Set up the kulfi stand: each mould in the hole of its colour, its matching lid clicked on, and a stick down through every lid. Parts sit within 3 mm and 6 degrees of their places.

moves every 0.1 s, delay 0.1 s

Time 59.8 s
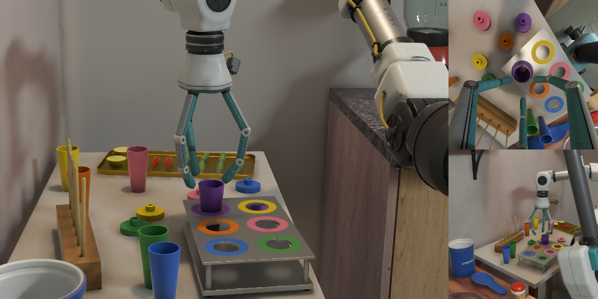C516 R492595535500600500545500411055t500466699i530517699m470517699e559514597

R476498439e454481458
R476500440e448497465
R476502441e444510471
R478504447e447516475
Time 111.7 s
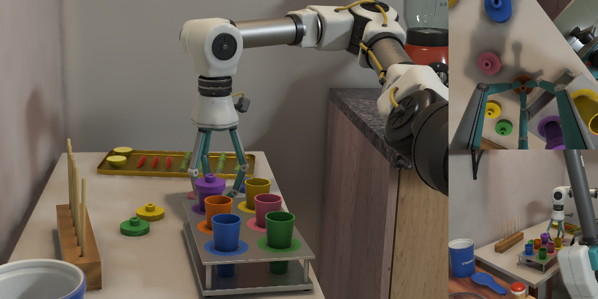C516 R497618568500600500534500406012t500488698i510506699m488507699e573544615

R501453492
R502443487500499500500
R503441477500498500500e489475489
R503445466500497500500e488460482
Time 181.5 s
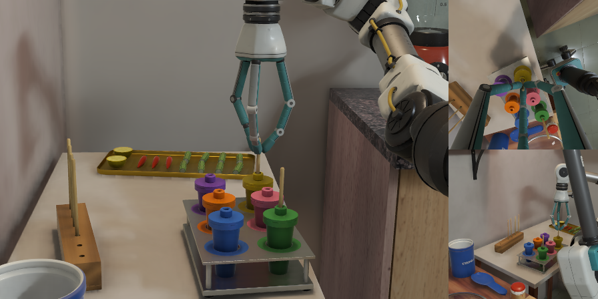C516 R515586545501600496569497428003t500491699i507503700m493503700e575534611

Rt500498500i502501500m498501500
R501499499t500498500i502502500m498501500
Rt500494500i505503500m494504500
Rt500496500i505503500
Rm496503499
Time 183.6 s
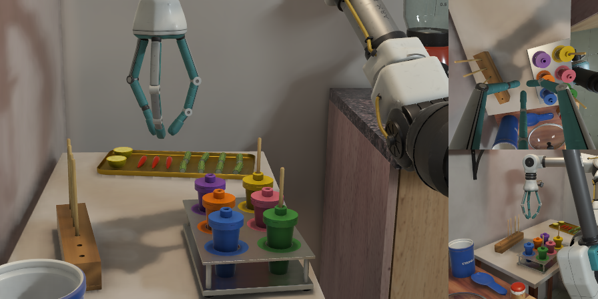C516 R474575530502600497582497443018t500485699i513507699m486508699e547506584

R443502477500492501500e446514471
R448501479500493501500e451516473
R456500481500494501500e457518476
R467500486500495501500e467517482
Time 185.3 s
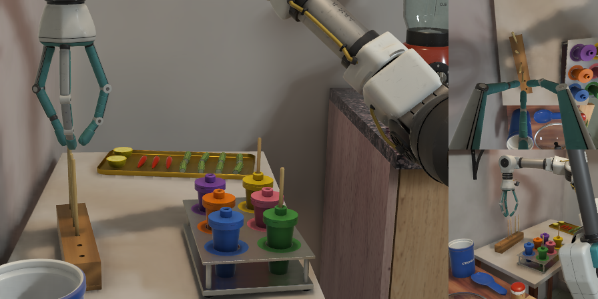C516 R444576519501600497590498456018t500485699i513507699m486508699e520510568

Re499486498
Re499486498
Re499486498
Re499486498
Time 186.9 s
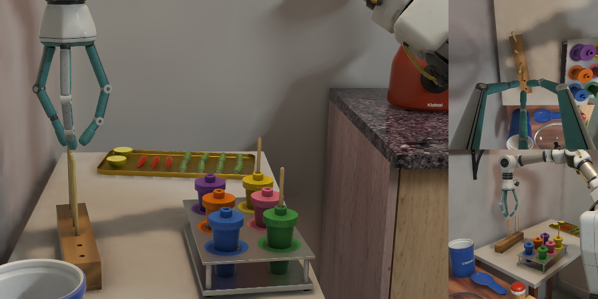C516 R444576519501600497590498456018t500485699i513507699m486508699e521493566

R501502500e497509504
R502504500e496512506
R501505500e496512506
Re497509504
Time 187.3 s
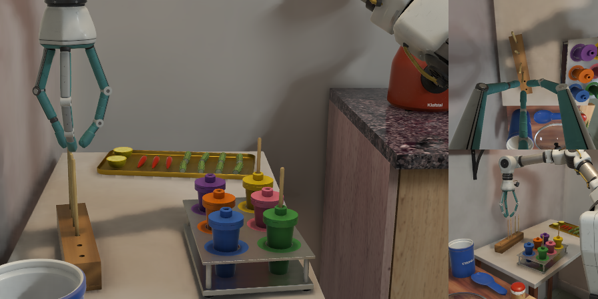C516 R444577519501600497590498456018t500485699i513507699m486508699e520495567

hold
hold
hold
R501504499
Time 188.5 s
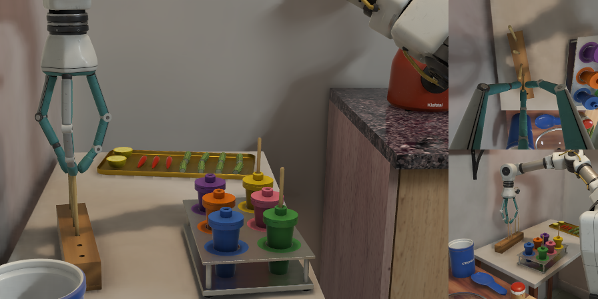C516 R444587520501600495590497456011t500489699i510506699m490506699e519499569

Rt500502499i497498499m504498499
Rt500500501i501500501m500500501
Rt500504501i498498501m503498501
Ri498499501m502499501
Rt500505500i497498500m504498500
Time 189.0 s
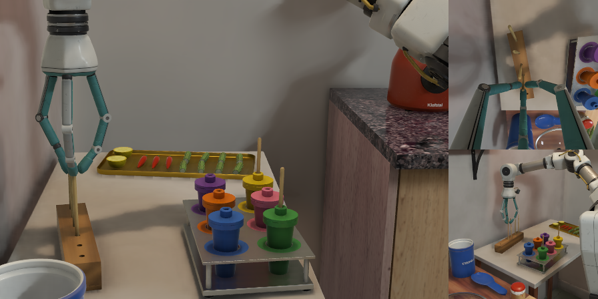C516 R444587520501600495590497456008t500490699i509505699m491505699e519499570

Rt500506500i496498500m505497500
Rt500504498i496498498m504498498
Ri494497497m505497497
R501499499i494496497
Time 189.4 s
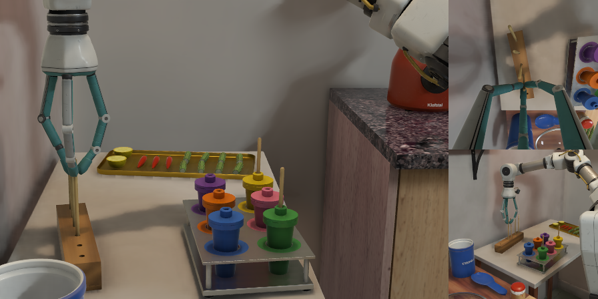C516 R444587520501600495590497456003t500494700i508505700m493504700e519499570

hold
Ri495497498
hold
hold
R502493500
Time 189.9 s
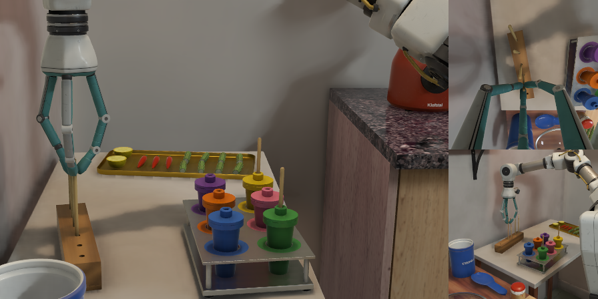C516 R443587520501600495590497456002t500493699i508504699m493504699e519499569

R502485500
R502472500
R505461501
R518458502
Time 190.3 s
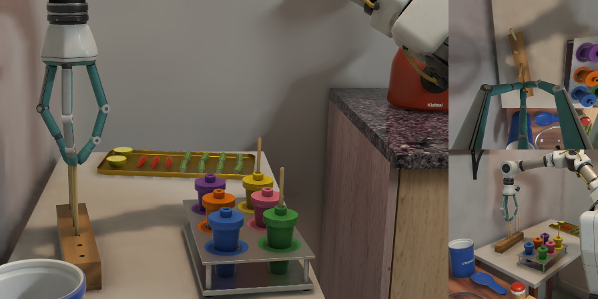C516 R444582520501600495590497456002t500493699i508504699m493504699e520498569

R535461503e521486519
R550468504501500500500e528487528
R559473505e532489532
R564478505e535490533
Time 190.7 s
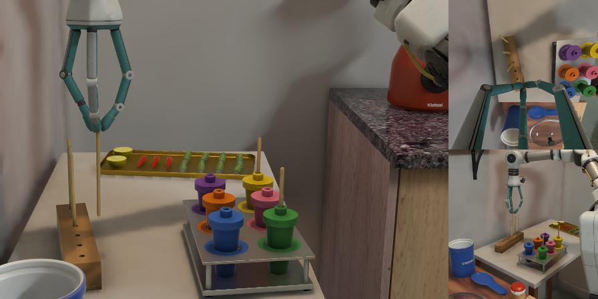C516 R455569521500600496590498456002t500493699i508504699m493504699e527492575

R566480505502500499500i495498498m506499498e535494533
R567481505
R566481504
R566481505501500499500
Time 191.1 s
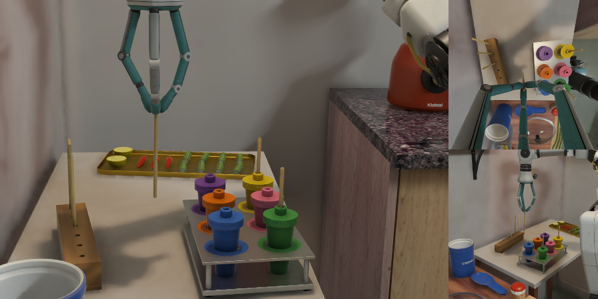C516 R478563523500600497590499456003t500494699i508505699m494504699e540488586

R566481505
R567482505502500499500e530509527
R566484505
R561491504
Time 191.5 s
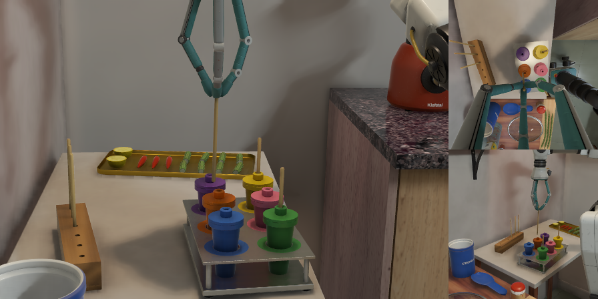C516 R500557524500600499590500456003t500494699i508505699m494504699e553489595

R553498504501500499500
R538506502
R522510501
R510508499
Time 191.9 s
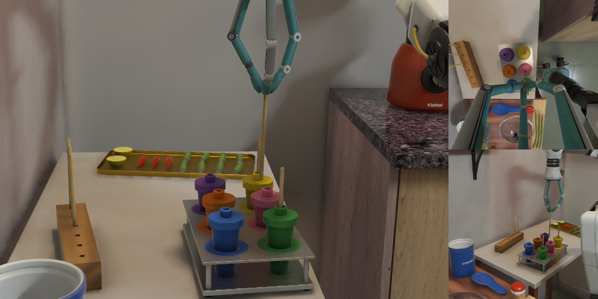C516 R517557526500600500590500456003t500494699i508505699m494504699e561493602

R504504499
hold
hold
hold
hold
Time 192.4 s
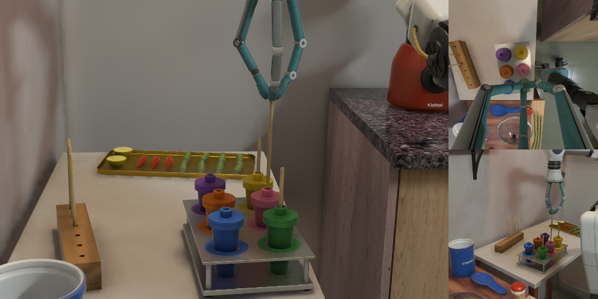C516 R519559526501600500590499456003t500494699i508505699m494504699e561494603

hold
R500499499i494498498m505497498
hold
hold
hold
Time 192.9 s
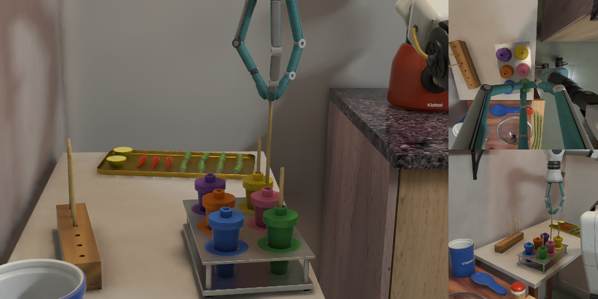C516 R518559526501600500590499456003t500494699i508505699m494504699e561494603

hold
R502500498
R502503498
R502507498
R502510499
R501508499500500501500
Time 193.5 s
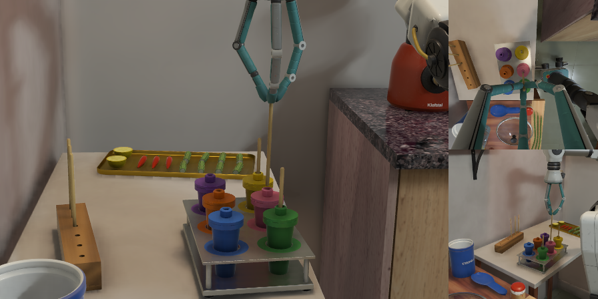C516 R518560525501600500590499456003t500494699i508505699m494504699e561494603

hold
hold
hold
R501506499500500498500
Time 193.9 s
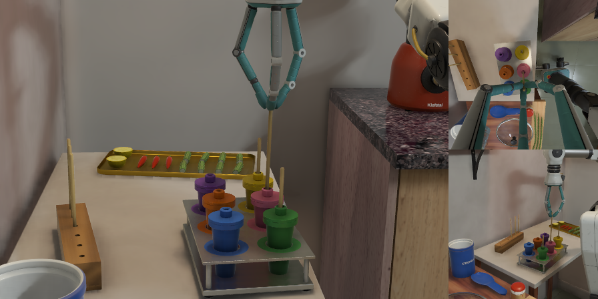C516 R518562525500600500590500456003t500494699i508505699m494504699e561495603

R500515499500500497500
R499529499500500496500e489516504
R499539499500500497500
R500544500500500498500t500502500i494497498m506499498
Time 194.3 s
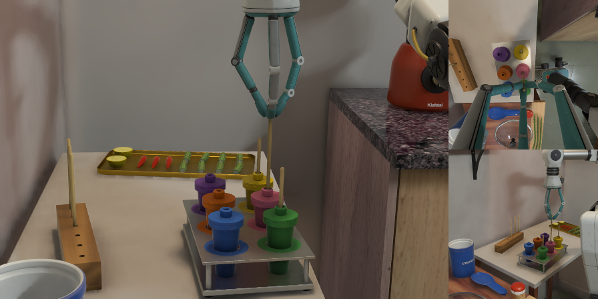C516 R518567525503600500590497456003t500494699i508505699m494504699e559496603

R500543500
R501535499500500499500
R502525499i496498499m504499499
R502515499t500501500i499499500m501499500
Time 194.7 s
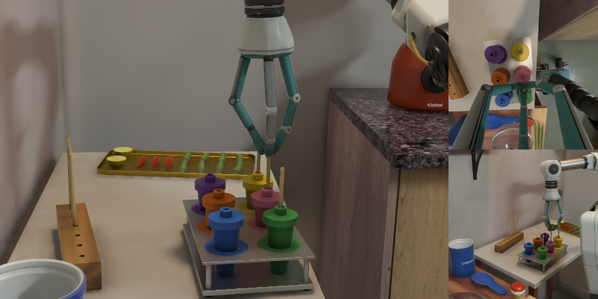C516 R518582526505600500590495456003t500493700i508505699m494504699e555501604

R502508499t500499500i501500500m499500500
R501503499t500498500i501501500m499500500
Rt500497500i501501500m498501500
Rt500497500i502502500m498502500
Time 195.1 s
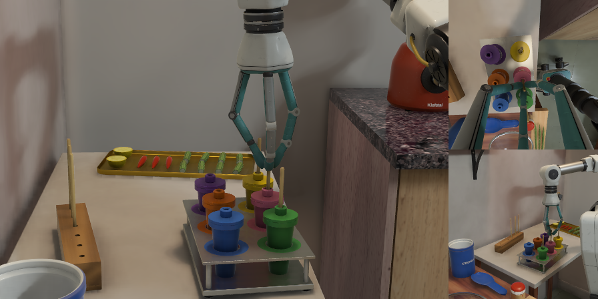C516 R518586526506600500590495456005t500492700i509505700m493505699e554502604

Rt500494500i505503500m495503500
Ri504502500
Rt500496500i502501500
R501497499
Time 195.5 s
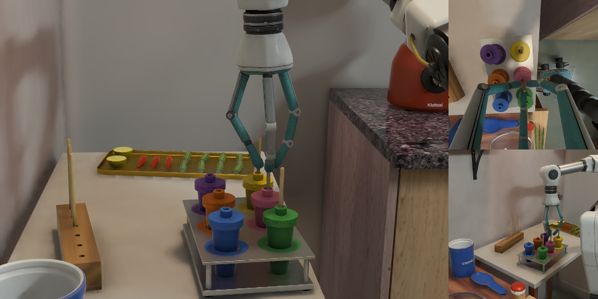C516 R518586526506600500590495456016t500486700i513508700m488507700e554502604

R501493499m499500500
R500487499
R497477499500501501500
R489470499500502501500
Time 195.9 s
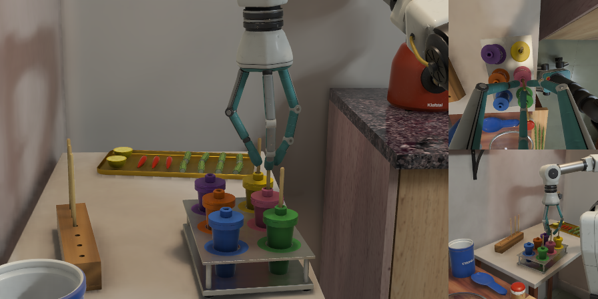C516 R518585526506600499590495456018t500485700i513508700m487508700e554501604

R474471499500504501500
R458477499501507501500e488486485
R446487498501509501500e480486480
R440493498502510501500e475487476
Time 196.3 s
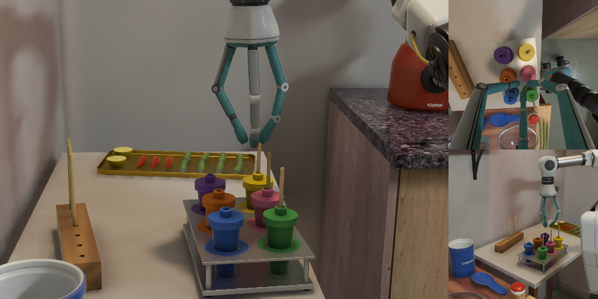C516 R510576526505600499588496452018t500485700i513508700m487508700e554497601

R439498498502510502500
R438500499502510502500
R438501499501510503500
R438501499501510503500
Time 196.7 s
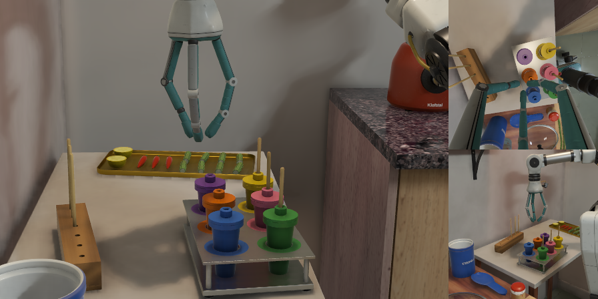C516 R489574526504600501582497442018t500485700i513508700m487508700e544491591

R438501498501510503500
R438501498501509503500e467504468
R438501498502510502500e466508467
R440502499502509502500
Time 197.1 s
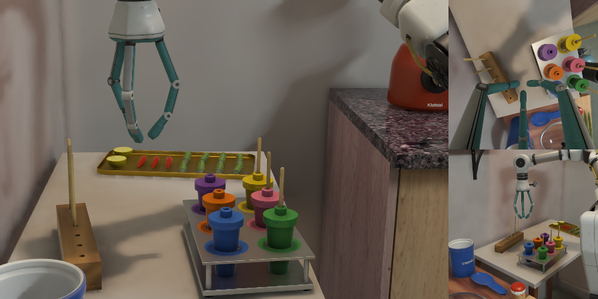C516 R466575526502600502574500433018t500485700i513508700m487508700e534489580

R445503499501509503500e469514470
R454504498501507503500e472520477
R468506499501505502500e479519485
R481506499
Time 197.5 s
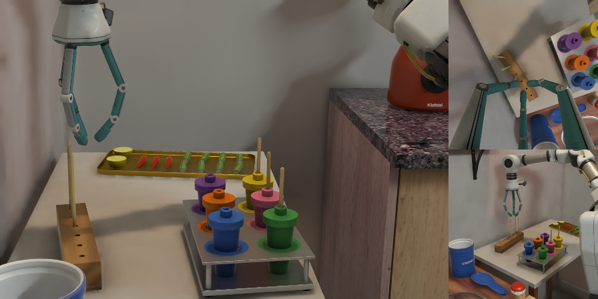C516 R446577526501600503567502425018t500485700i513508700m487508700e523493569

R492504499500502501500
hold
hold
hold
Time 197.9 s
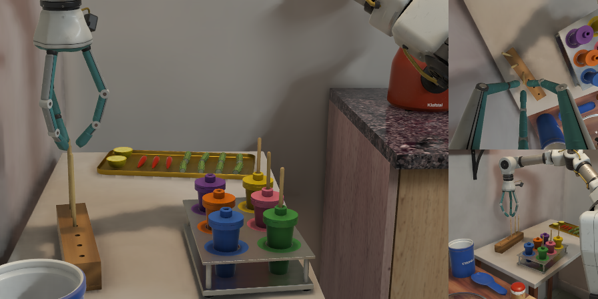C516 R441578526501600504564502423018t500485700i513508700m487508700e519496567

hold
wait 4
R503504500
R504510500
R504517501
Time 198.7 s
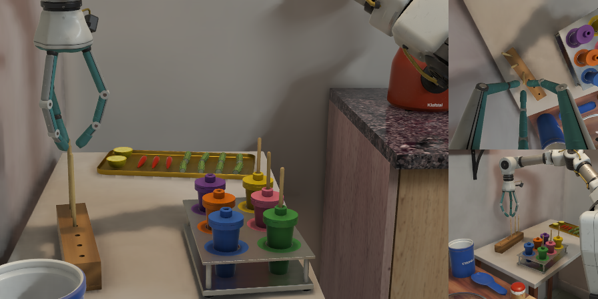C516 R441579526500600504564503423018t500485700i513508700m487508700e519496567

R502519500t500503500i498498500m502499500
R502517500500500501500t500504498i495497498m505497498
R501512499t500502500i498499500m502499500
Rt500503499i496498499m504498499
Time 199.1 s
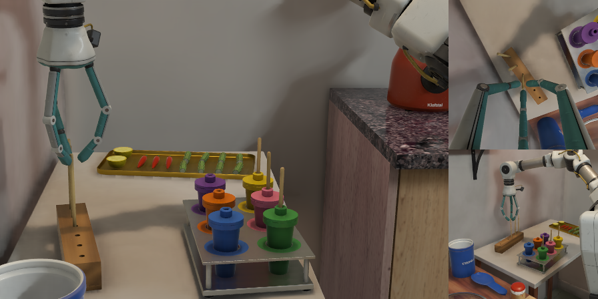C516 R442585527500600504564503423013t500487699i511506699m489507699e519498568

Rt500503499i497498499m503498499
R502500499t500499501i501500501m499500501
Rt500500501i500500501m500500501
Rt500502501i498499501m502499501
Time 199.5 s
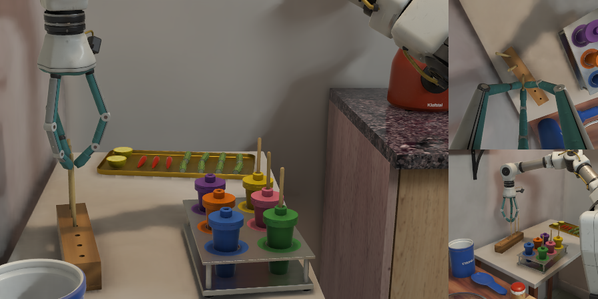C516 R441587527500600504564503423006t500490698i508505698m492505698e519499569

Rt500505500i496498500m504498500
R501498499t500505500i496498500m504498500
Rt500501500i499499500m501499500
Rt500503498i495497497m505497497
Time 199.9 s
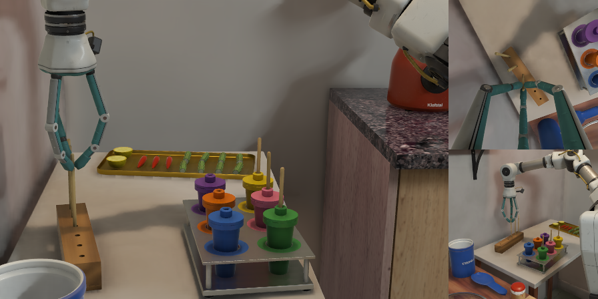C516 R442587527500600504564503423004t500492700i507504700m493504700e519499569

hold
Rt500505499i494496498m506496498
Rt500505499
Ri494497499
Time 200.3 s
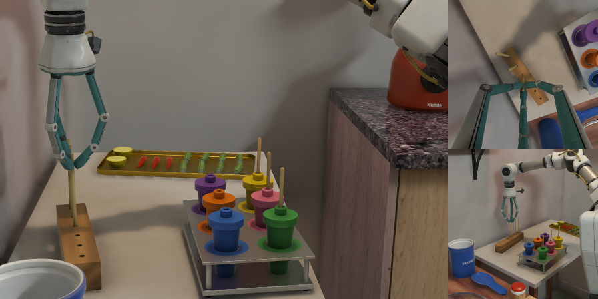C516 R441587527500600504564503423002t500492699i507504699m493504699e519499569

hold
hold
R502493499
R502486499
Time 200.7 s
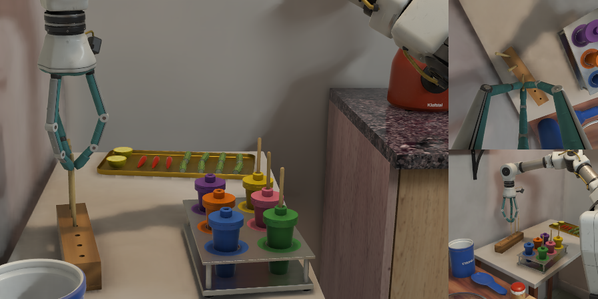C516 R441587527500600504564503423002t500492700i506504700m493504700e519499569

R502473498
R505464497e504493499
R517463493
R532468488
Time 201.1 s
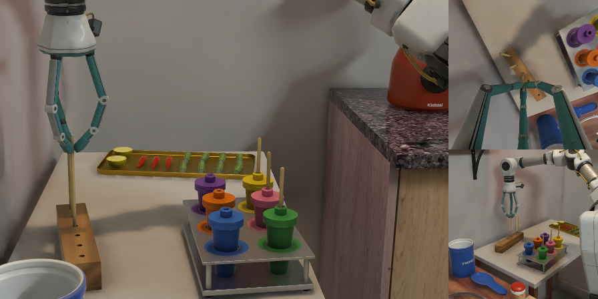C516 R442579526500600504564503423002t500492700i506504700m493504700e520496568

R547473483499500500500
R557477479
R561479478499500499500
R562481477499500499500e523488518
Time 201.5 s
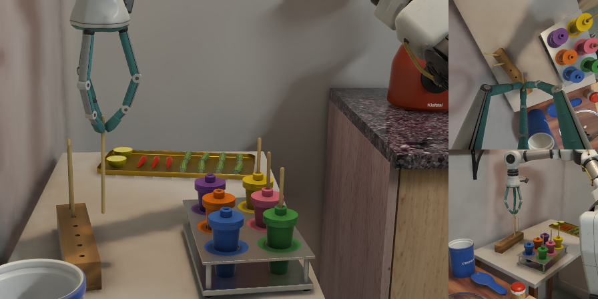C516 R458570520499600503564503423002t500492700i506504700m493504700e528490573

R562481477e521491517
R562481477499500499500
R562481477
R561481477499500499500
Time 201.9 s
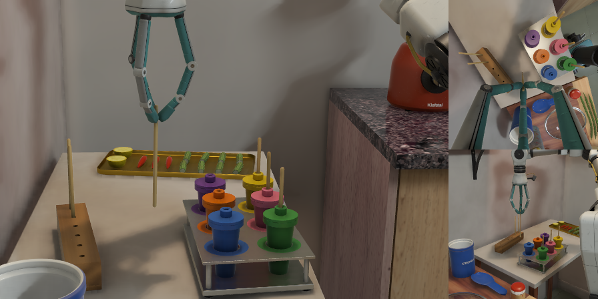C516 R479563512499600502564502423002t500492700i506504700m493504700e536485578

R557483479499500499500
R551486481
R539493486499500499500e509498506
R526498490
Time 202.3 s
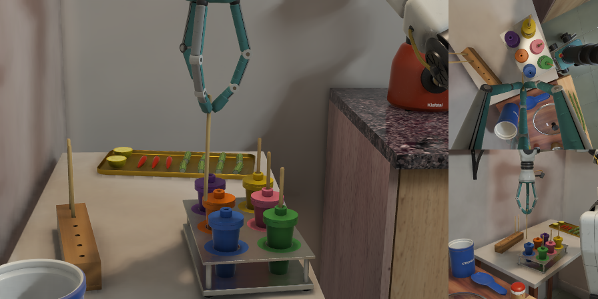C516 R497558505499600501564501423002t500492700i506504700m493504700e544480580

R513500495
R506500497
hold
hold
